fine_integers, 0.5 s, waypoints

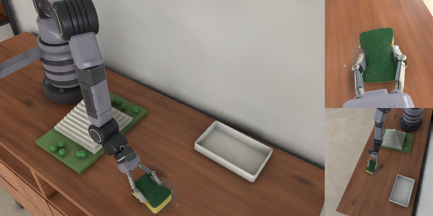R 532 -191 864, 77 -4 -64, -5 -100 1, 49. Camera 803 -513 1530, -43 61 -67, 81 59 1
53178,-19110,86449,28168,-669,13286,4881

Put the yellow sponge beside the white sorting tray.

52305,-15733,86240,28505,99,13270,4696
